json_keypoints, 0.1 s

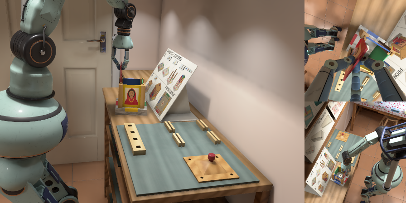R 329 216 215, -4 0 -100, 98 -17 -4, 0, tips 0 -9 147, 5 5 146, -6 5 146. Base. Camera 127 -1054 533, 26 90 -35, 97 -25 6
{"arm": {"points": [333.1, 215.9, 334.7, 318.7, 217.7, 215.2, 338.6, 214.2, 214.4], "thumb": [0.0, -9.1, 147.2], "index": [5.3, 5.3, 146.3], "middle": [-5.7, 5.3, 145.7]}, "base": [0.0, 0.0, 0.000]}

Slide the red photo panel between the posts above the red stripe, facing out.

{"arm": {"points": [333.7, 215.1, 308.6, 315.3, 217.6, 189.1, 343.6, 212.8, 188.1], "thumb": [0.0, 8.8, 137.2], "index": [-12.6, -7.0, 132.3], "middle": [12.1, -6.9, 132.7]}}
